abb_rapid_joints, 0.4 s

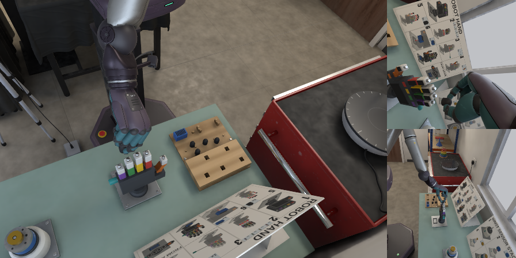R joints -6 41 -43 116 -48 -28 16, 511 -256 277, 9 -52 -85, 98 18 -1, 4, tips 16 32 125, 17 58 125, 7 45 63, -10 43 56, -22 42 50. Torso joints 871. Base. Camera 816 -347 839, -39 38 -84, 57 81 11
MoveAbsJ [-5.8,41.0,-42.8,116.2,-47.8,-28.4,15.6], vmax, fine, tool0;
g_MoveTo 4.4;
Set_thumb [15.7,32.1,124.5];
Set_index [16.6,58.3,125.4];
Set_middle [6.7,44.9,62.6];
Set_ring [-10.1,43.4,55.6];
Set_little [-22.1,42.0,50.5];
Set_torso [870.9];
Set_base [0.0,0.0,0.0];

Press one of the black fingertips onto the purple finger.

MoveAbsJ [-3.6,50.4,-42.4,112.4,-40.1,-32.2,13.6], vmax, fine, tool0;
g_MoveTo 0.0;
Set_thumb [17.8,48.4,119.4];
Set_index [18.8,43.4,120.4];
Set_middle [6.7,44.3,63.1];
Set_ring [-10.3,43.6,55.5];
Set_little [-21.7,42.0,50.4];
